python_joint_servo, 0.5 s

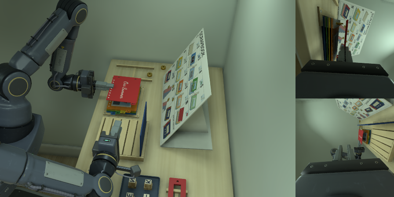R joints -9 52 3 88 77 71 135, 495 113 215, -12 99 -1, 0 -1 -100, 15. L joints 60 45 -21 134 117 103 -97, 327 451 66, 98 19 -4, 3 6 100, 1. Torso joints 465. Base. Camera 784 -551 966, -21 72 -66, 95 30 2
right.servo_j([-0.152, 0.906, 0.053, 1.535, 1.353, 1.235, 2.359])
right.gripper.move(0.015)
left.servo_j([1.047, 0.778, -0.366, 2.346, 2.051, 1.806, -1.700])
left.gripper.move(0.001)
torso.move(0.465)
base.move(0.000, 0.000, 0.000)

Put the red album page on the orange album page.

right.servo_j([-0.151, 0.908, 0.053, 1.534, 1.353, 1.235, 2.357])
left.servo_j([1.079, 0.806, -0.330, 2.329, 2.045, 1.794, -1.724])
left.gripper.move(0.000)
